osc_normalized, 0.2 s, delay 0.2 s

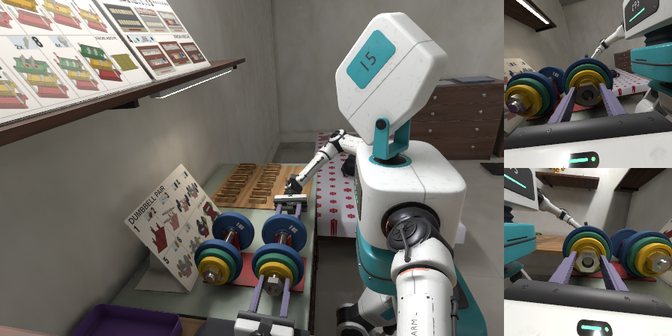R 368 -92 99, -1 100 0, 100 1 -7, 57. L 362 188 100, 2 -100 0, -100 -2 -7, 57. Base. Camera 220 764 695, 26 -88 -40, -97 -24 -10

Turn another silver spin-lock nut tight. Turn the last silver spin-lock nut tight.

[0.000, 0.006, 0.000, 0.012, -0.309, 0.001, 0.46, 0.000, -0.004, -0.001, -0.012, 0.307, 0.001, 0.45, 0.000, 0.000, 0.000]
